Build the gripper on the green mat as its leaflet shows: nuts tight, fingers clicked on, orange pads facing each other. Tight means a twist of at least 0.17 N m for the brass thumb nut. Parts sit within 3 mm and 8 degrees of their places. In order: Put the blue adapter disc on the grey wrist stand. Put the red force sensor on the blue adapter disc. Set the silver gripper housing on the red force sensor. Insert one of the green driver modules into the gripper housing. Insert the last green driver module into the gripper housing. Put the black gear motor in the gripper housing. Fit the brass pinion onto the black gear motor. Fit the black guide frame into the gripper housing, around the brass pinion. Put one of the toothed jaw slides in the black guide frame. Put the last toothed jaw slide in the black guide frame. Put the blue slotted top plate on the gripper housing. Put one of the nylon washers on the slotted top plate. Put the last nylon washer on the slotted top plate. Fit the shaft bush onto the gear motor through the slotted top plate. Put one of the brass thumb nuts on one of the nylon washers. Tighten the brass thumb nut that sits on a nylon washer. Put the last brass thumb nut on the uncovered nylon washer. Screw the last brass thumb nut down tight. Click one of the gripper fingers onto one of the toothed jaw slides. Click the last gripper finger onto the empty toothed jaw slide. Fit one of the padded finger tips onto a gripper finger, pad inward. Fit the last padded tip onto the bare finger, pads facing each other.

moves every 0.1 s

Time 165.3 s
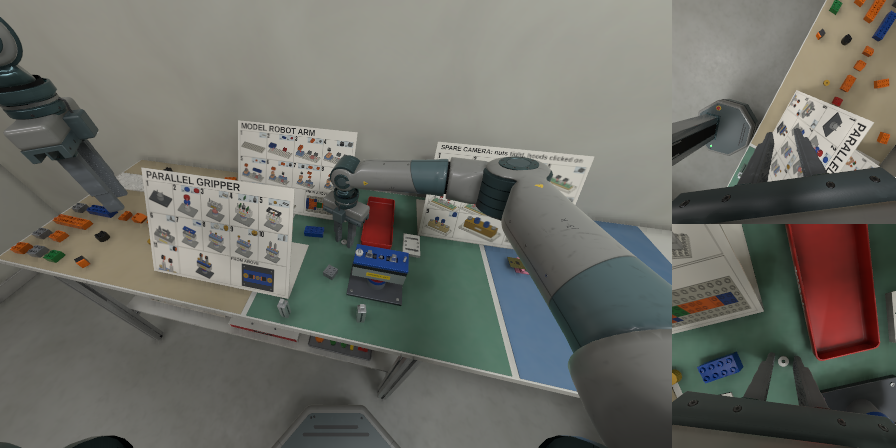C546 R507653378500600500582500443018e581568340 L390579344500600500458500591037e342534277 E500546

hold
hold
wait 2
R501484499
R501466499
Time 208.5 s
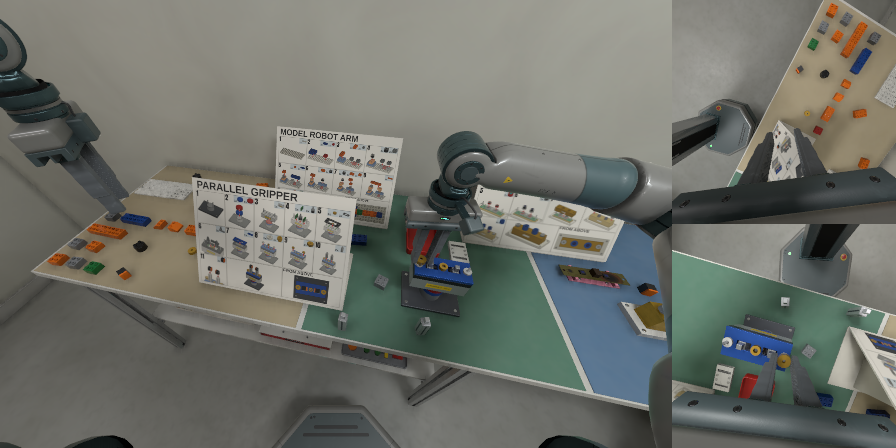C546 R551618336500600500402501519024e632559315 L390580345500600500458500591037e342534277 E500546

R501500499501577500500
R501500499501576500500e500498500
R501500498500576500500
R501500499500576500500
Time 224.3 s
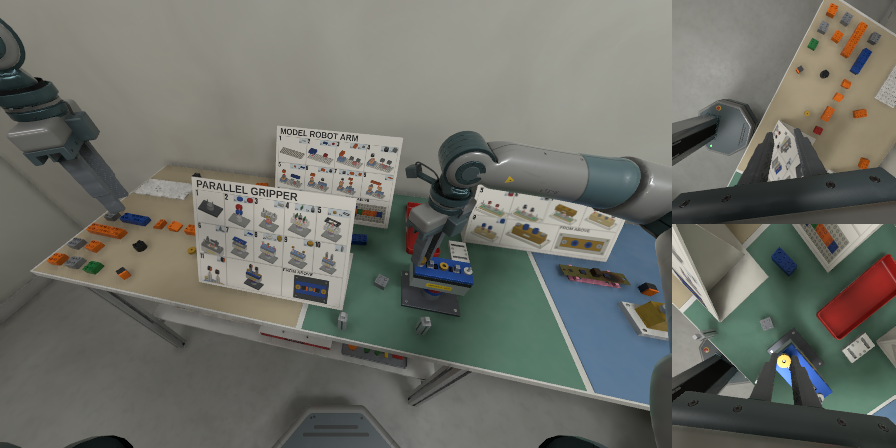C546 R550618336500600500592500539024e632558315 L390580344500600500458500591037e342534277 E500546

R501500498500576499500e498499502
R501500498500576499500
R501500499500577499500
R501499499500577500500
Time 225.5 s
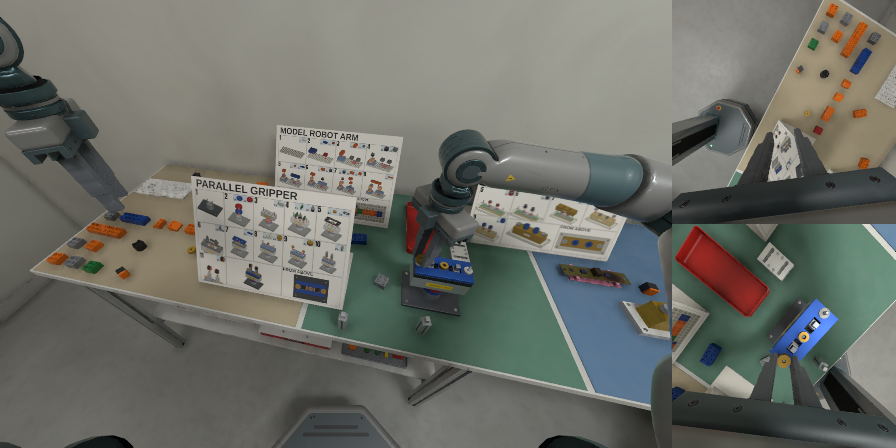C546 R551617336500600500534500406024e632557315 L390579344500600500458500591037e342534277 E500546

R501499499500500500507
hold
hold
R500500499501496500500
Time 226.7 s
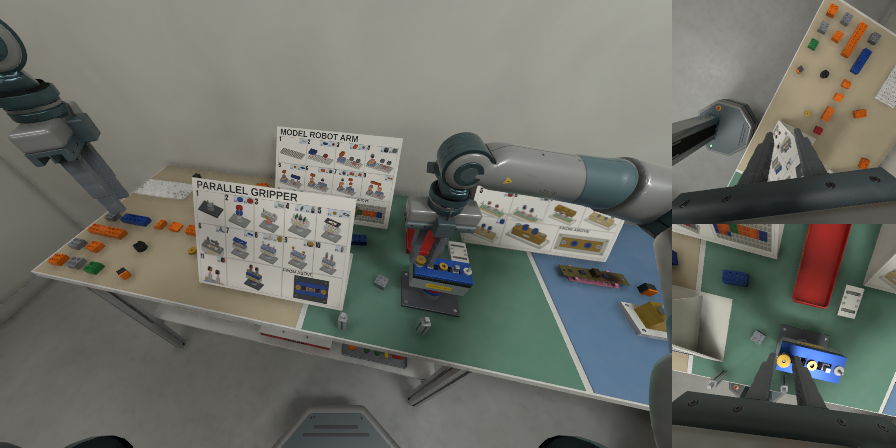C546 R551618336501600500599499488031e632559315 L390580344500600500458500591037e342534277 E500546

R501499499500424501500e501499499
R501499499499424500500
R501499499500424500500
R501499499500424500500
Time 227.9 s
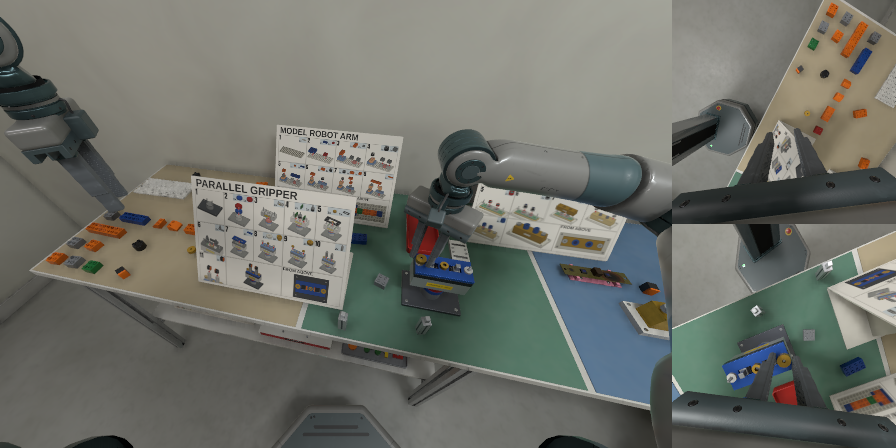C546 R550617336500600500420500559031e632557315 L390579344500600500458500591037e342534277 E500546

R501499499500424500500
R501500499499424500500e501499500
R501500499499424500500
R501499499500423500500
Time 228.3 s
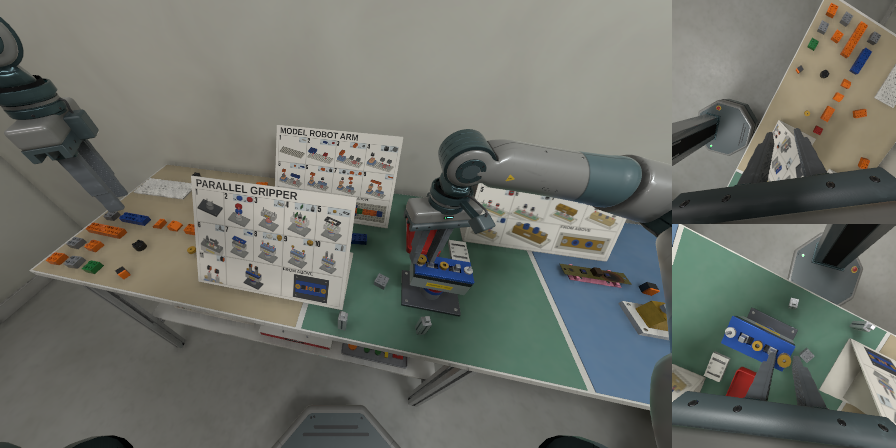C546 R551617336500600500402500480031e632558315 L390579345500600500458500591037e342534277 E500546

R500499499500425500500
R500499499500442500500
hold
R501499499500485500500
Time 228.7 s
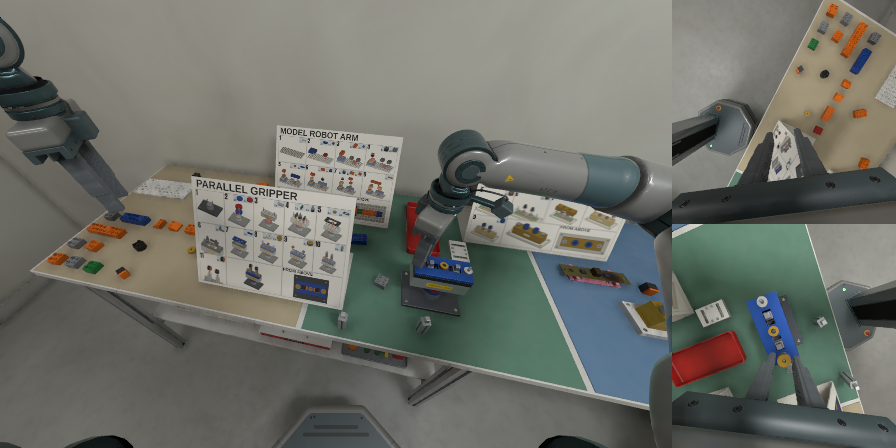C546 R550617336500600500437500423031e632558315 L390580345500600500458500591037e342534277 E500546

hold
hold
hold
hold
R500500499500500500469
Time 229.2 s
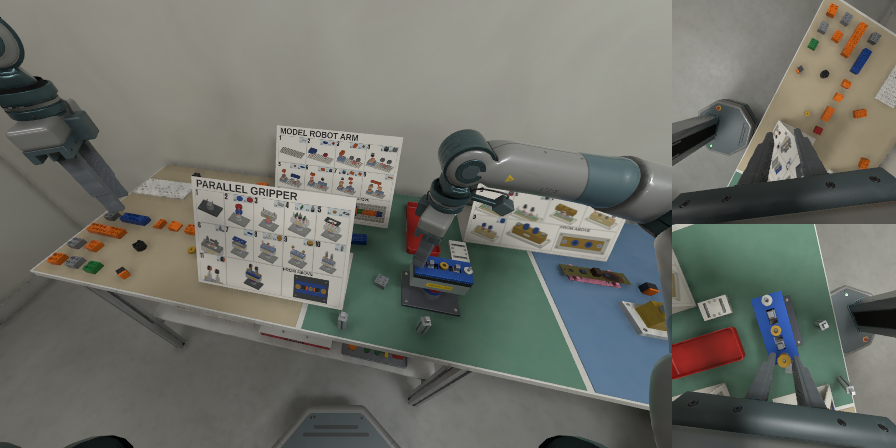C546 R551617336500600500440500420031e632558315 L390580345500600500458500591037e342534277 E500546

hold
hold
hold
R501500499500509500500
R501500499500530500500
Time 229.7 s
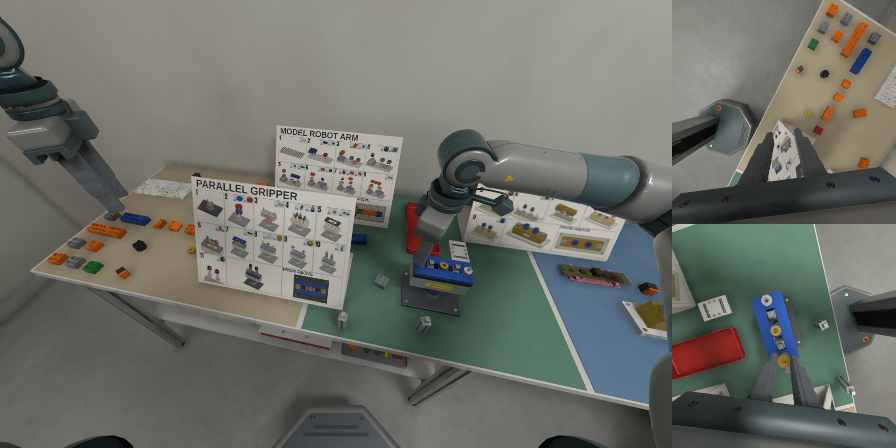C546 R550617336501600500439500421024e632558315 L390580345500600500458500591037e342534277 E500546

R501500499500552500500e500499500
R501500499501567500500
R501500499501574500500
R501500499501576500500e500498500
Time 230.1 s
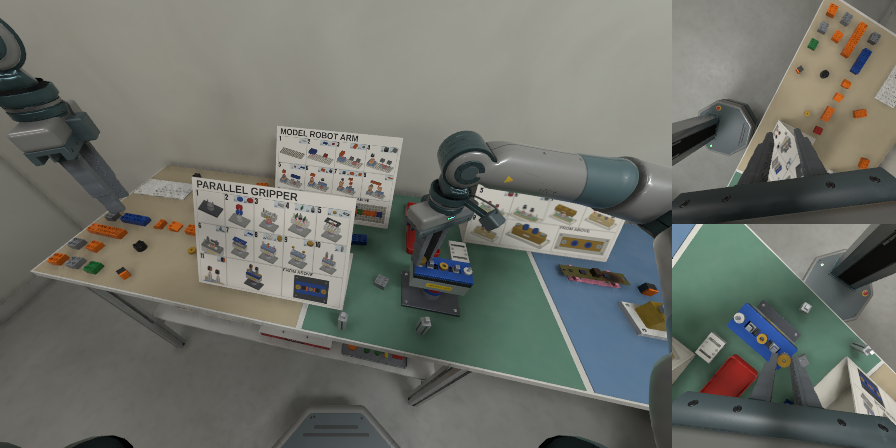C546 R551618336500600500404500472024e632559315 L390580345500600500458500591037e342534277 E500546

R501500499500576500500
R501500499500576500500
R501500499500576500500
R501500499501577500500
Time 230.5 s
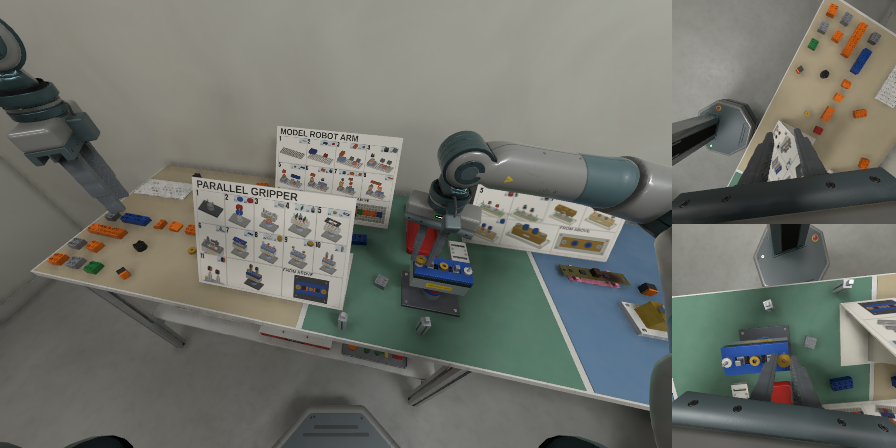C546 R551618336500600500415500553024e632558315 L390580345500600500458500591037e342534277 E500546

R501500499501577500500e500500500
R501500499501577500500
R501500499501576500500
R501500499500576500500e501498500
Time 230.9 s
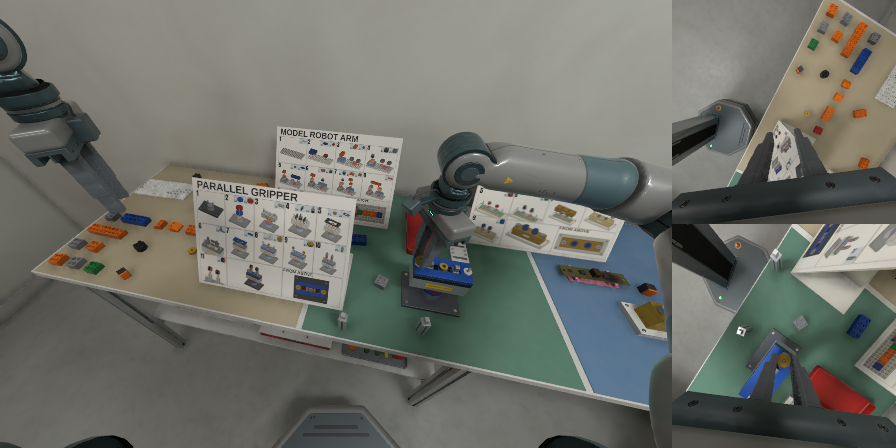C546 R551618336500600500484500599024e632559315 L390580345500600500458500591037e342534277 E500546

R501500499500576500500
R501500499500577500500
R501500499501577500500
R501500499501577500500
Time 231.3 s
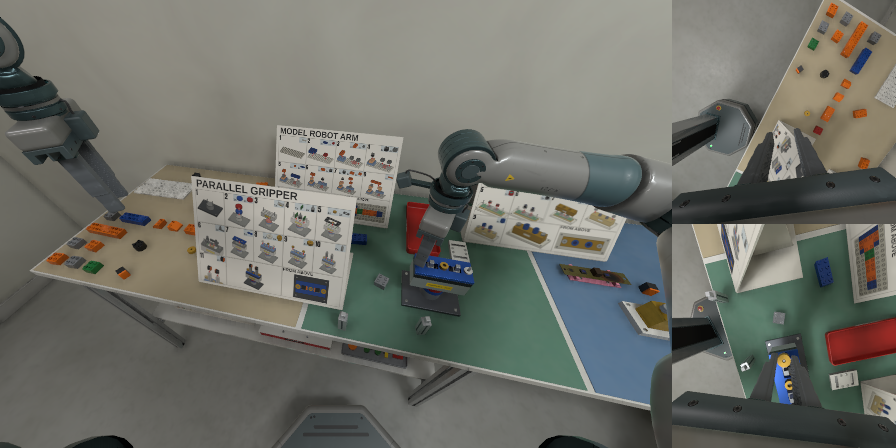C546 R550617336500600500563500578024e632557315 L390580345500600500458500591037e342534277 E500546

R501500499501576500500
R501500498500576500500e500499500
R501500498500576500500
R501500498500577500500
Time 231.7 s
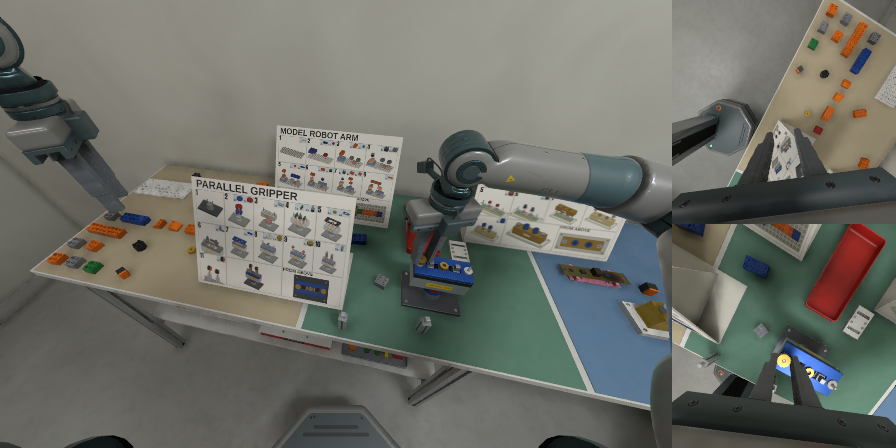C546 R550617336500600500600500506024e633558315 L390580345500600500458500591037e342534277 E500546

R501500499500577499500
R501500499500577499500e498499502
R501500499500577499500
R501499499500572500500
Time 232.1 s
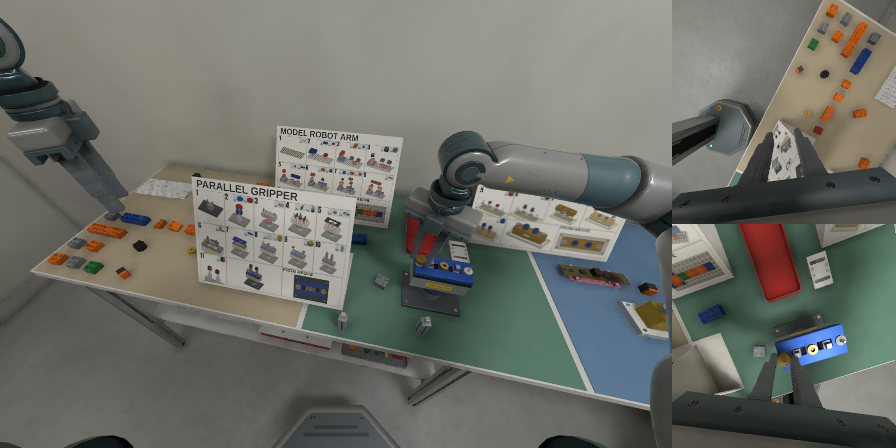C546 R550618336500600500571500429024e632558315 L390580345500600500458500591037e342534277 E500546

R501499499500551500500
R502499499500529500500
hold
R501499498
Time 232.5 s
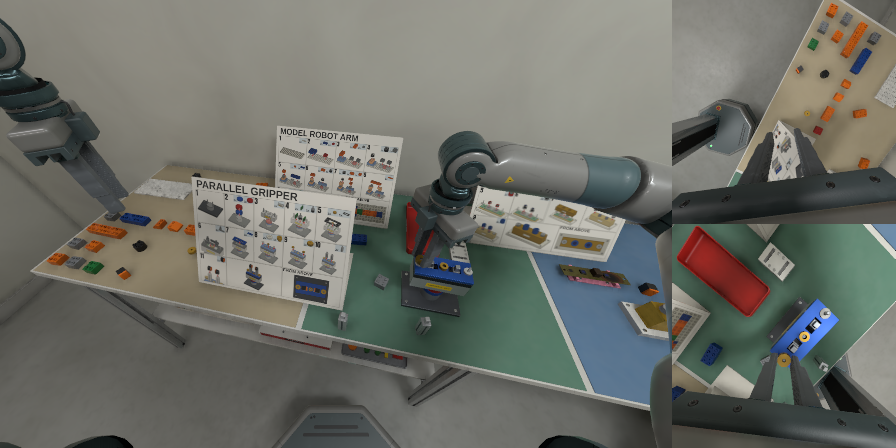C546 R550618336500600500534500406024e632558315 L390580344500600500458500591037e342534277 E500546

hold
hold
R501499498500501500500
R501499498500506500500
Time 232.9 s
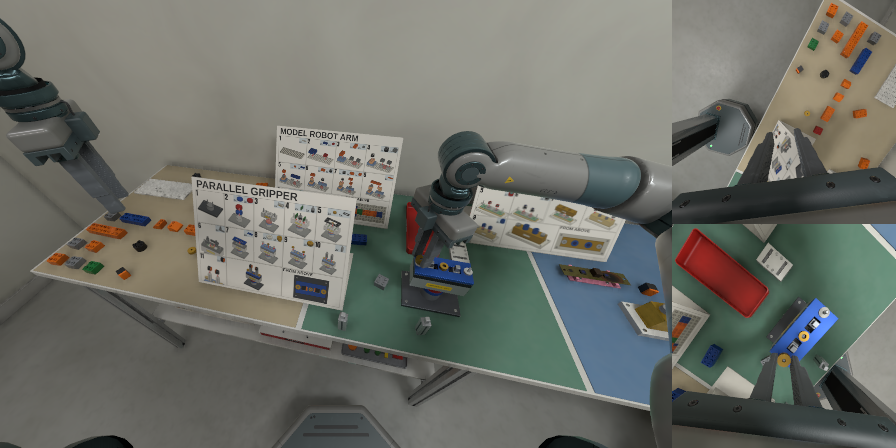C546 R550618336500600500532500405024e632558315 L390580344500600500458500591037e342534277 E500546

R501499498500510500500
R501499498500510500500
hold
hold
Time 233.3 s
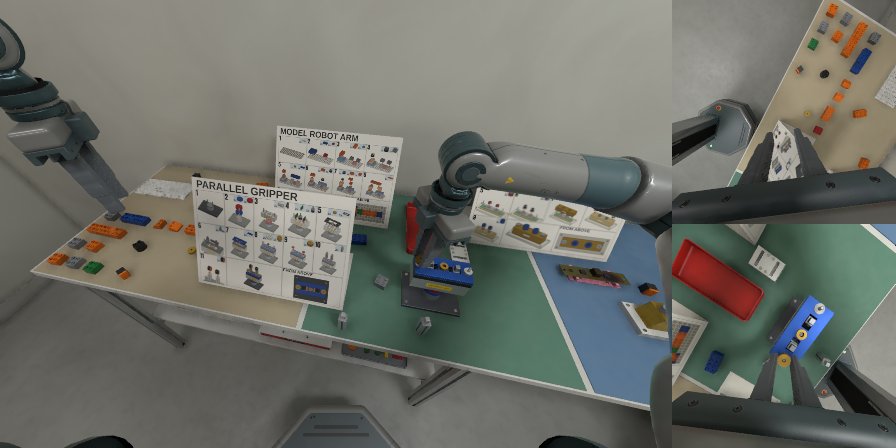C546 R550618336500600500523500403024e632558315 L390580344500600500458500591037e342534277 E500546

hold
hold
R501499498500500500514
R501499498500500500511
hold
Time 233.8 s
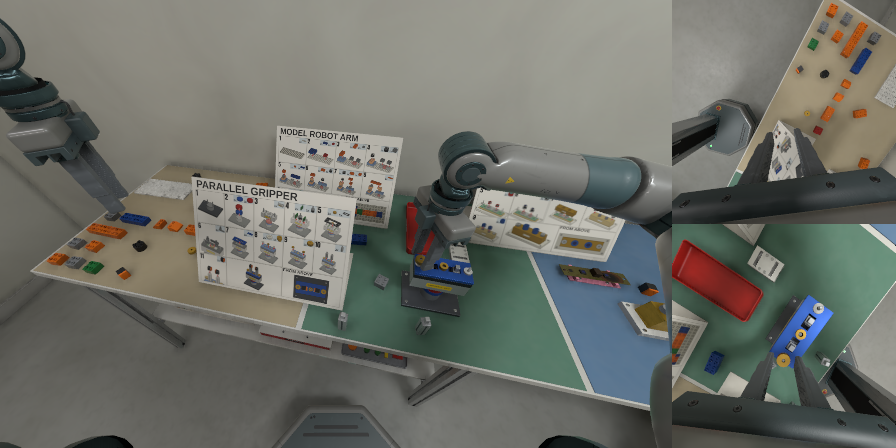C546 R551618336500600500522500403035e632558315 L390580344500600500458500591037e342534277 E500546

hold
hold
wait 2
R503486499 L500510504500488500505
R508472500 L499522510500475500500
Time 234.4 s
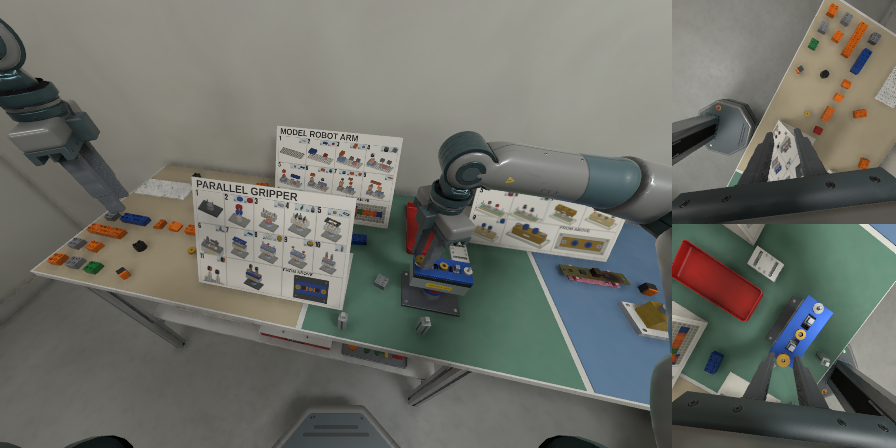C546 R551618336500600500522500403035e632558315 L390580345500600500458500591037e342534277 E500546

R525459503500500500500 L497536517500460500500
R544454505e528473471 L496545522500450500500
R561455507 L496551525500444500500e505512515
R571457507 L496553526501442500500e506511516
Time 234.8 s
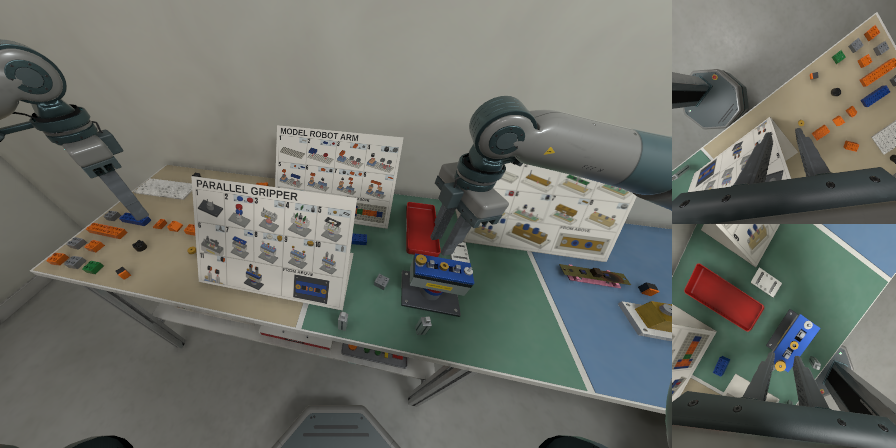C546 R562604338500600500522500403035e640550307 L389593351501600499419501559042e343538280 E500546

R576460507 L496553526501441501500
R578461508 L495554526501441501500
R576463508 L495554526501441500500
R572464507 L495553526501443500500
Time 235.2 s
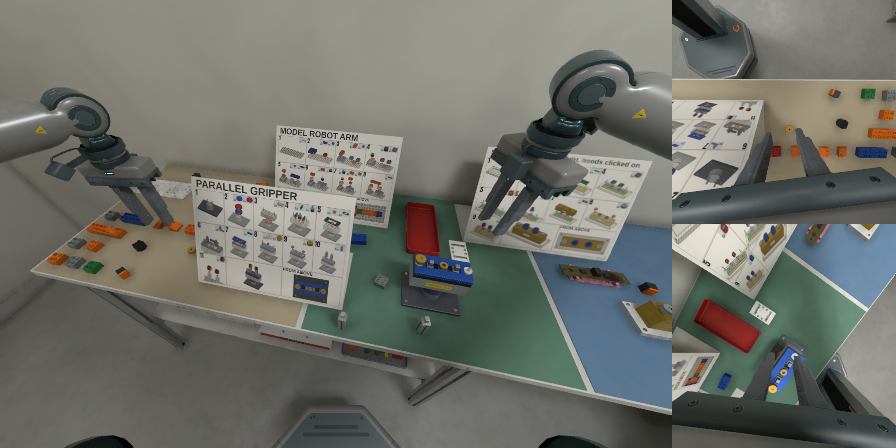C546 R585591341499600500522500403035e651546291 L387611360500600499400500497042e345542286 E500546

R564468506 L495547524501448500500
R556472505 L496541520501454500500e510510519
R544478504 L497532516501463500500e508508515
R534483503e505492488 L498524511501472500500
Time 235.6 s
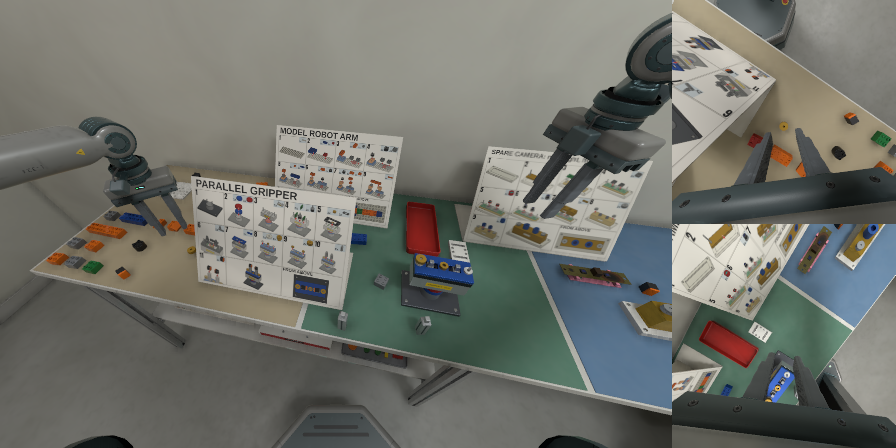C546 R604582343499600500522500403035e656544282 L386625367501600499415500447042e347545292 E500546

R520490502 L498514507501483500500
R510495500 L499508503
hold
R501498499
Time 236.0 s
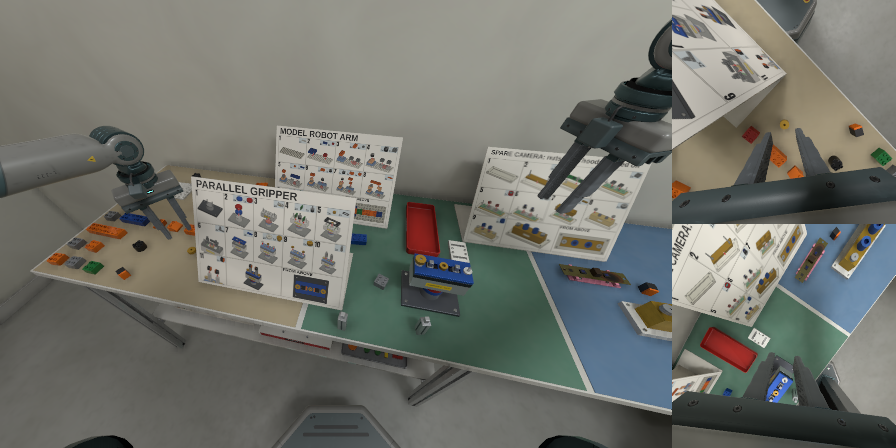C546 R609580343500600500522500403035e657543280 L385629369501600500424501435042e348547293 E500546

hold
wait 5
R499500499
hold
hold
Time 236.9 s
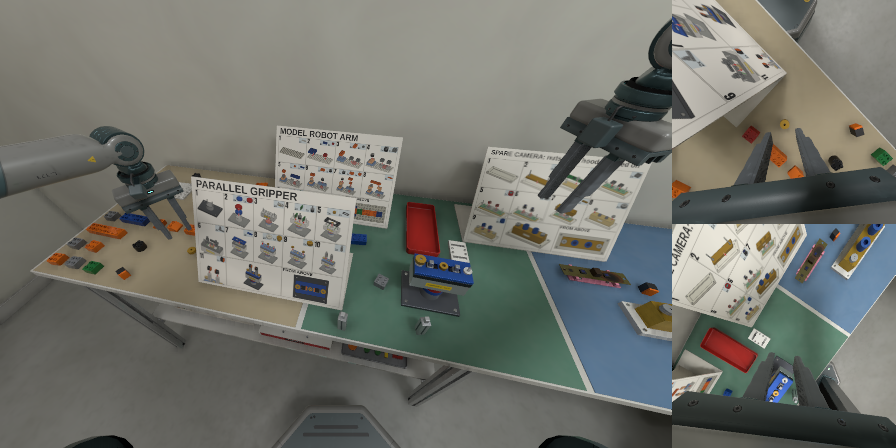C546 R609580344500600500522500403035e657543280 L385629369501600500424501435042e348547293 E500546

hold
L500516499
L499534499
L499549499
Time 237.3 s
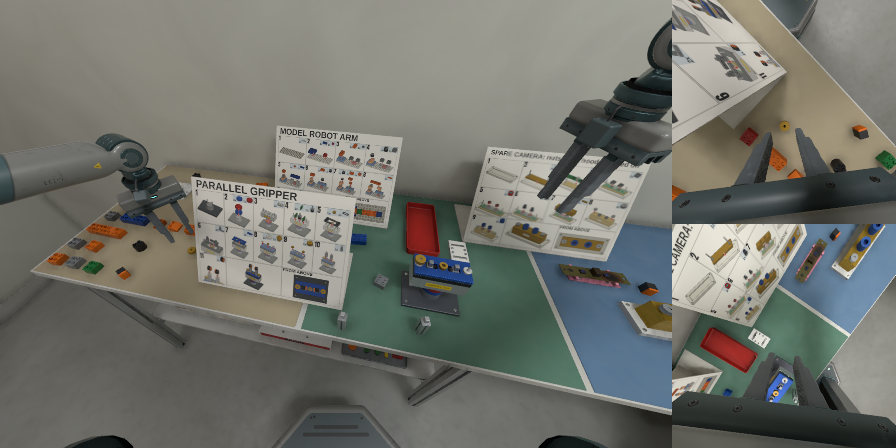C546 R609580344500600500522500403035e657543280 L385635369500600500424500435042e348549294 E500546

L499553500
L500545499
L500534499
L500520498
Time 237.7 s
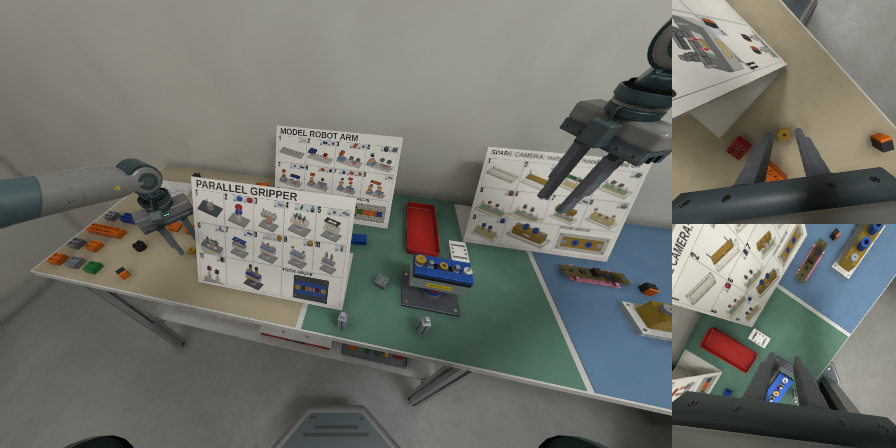C546 R609580344500600500522500403035e657543280 L385649369501600500424500435042e350555296 E500546

hold
L500503499
hold
hold
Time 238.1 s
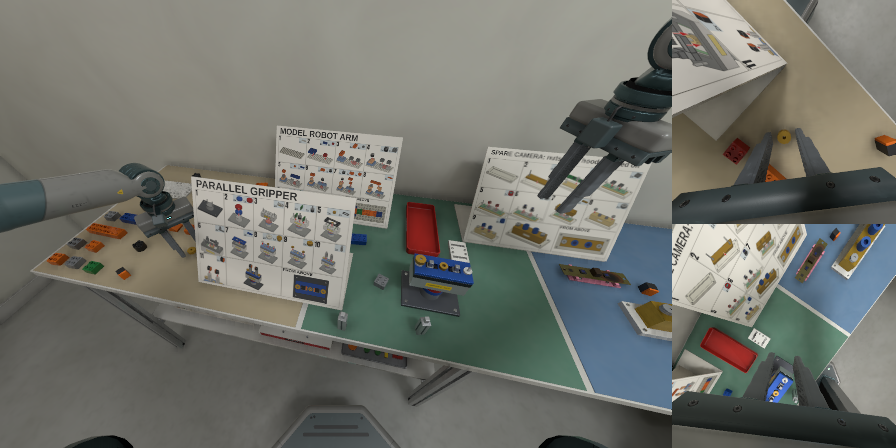C546 R609580344500600500522500403035e657543280 L385651369501600500424501435042e350556296 E500546

L500499499500500501475
hold
L500499499
hold
hold
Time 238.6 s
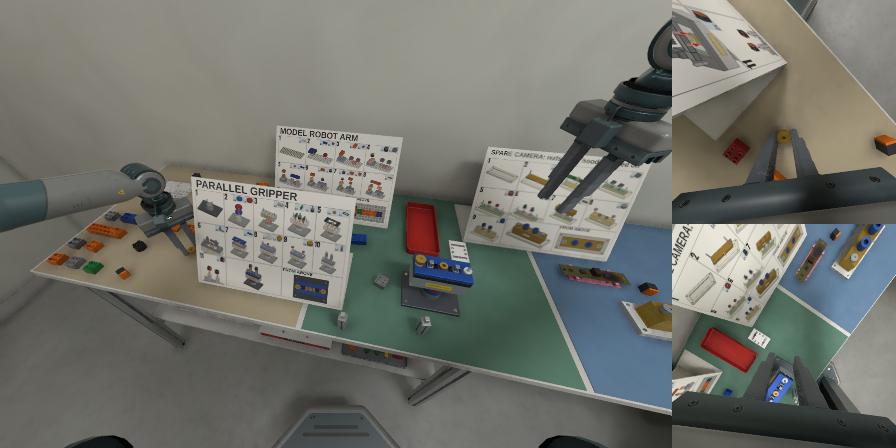C546 R609580344500600500522500403035e657543280 L385651369500600500424500435024e350556296 E500546

hold
L500484499500500500504e500491501
L500467499
L500445499
L501430498
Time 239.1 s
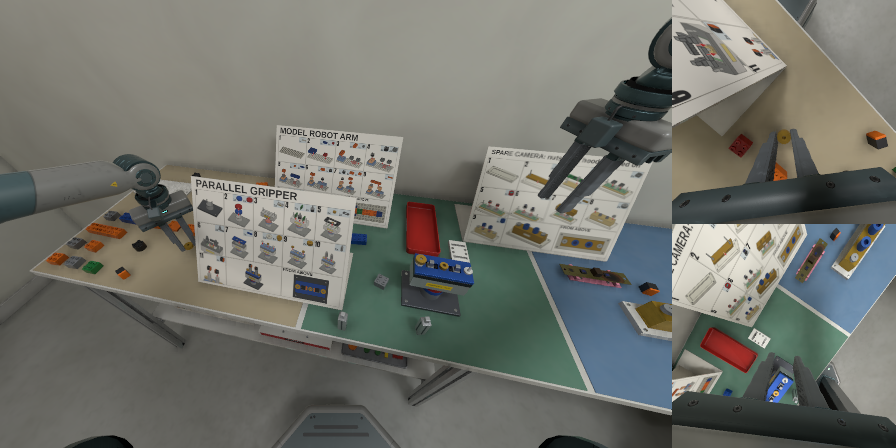C546 R609579344500600500522500403035e657543280 L385643369500600500424500435024e349552295 E500546

L505419498
L509415497e501468498
R500499499 L514414496e504466501
L519415495
